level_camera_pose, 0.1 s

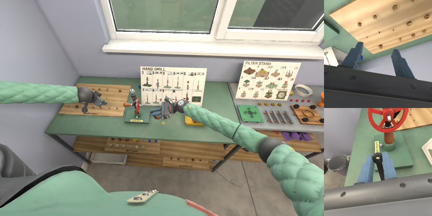R -61 785 566, -93 38 2, 1 -3 100, 20. L -408 726 630, 4 83 56, -79 -32 53, 60. Base. Camera 895, 0 79 61, 100 0 0
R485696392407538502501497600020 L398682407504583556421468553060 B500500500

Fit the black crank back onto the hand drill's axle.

R480693395402521504504498600000
